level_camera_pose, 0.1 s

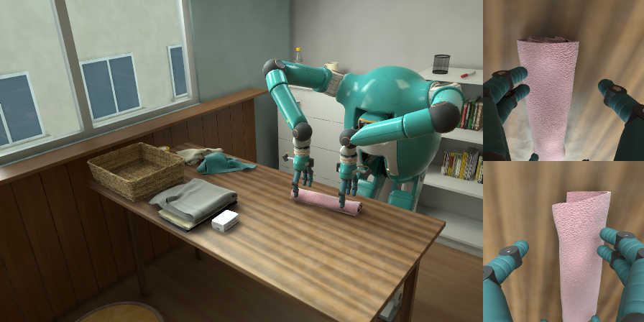R 194 730 1371, -1 100 -1, 53 1 84, 84, tips 0 -51 145, 12 50 146, -12 49 147. L 349 730 1277, 0 100 0, -53 0 -85, 84, tips 0 51 146, 12 -50 147, -12 -50 147. Base. Camera 1557, -2 40 92, 100 6 0
R549683593499600499553501584084t500500500i500500500m500500500 L587683569500600500447500415084t500500500i500500500m500500500 B500500500

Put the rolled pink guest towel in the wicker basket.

R552682595499600499554501584084 L588683573500600500447500415084t500501500i500499500
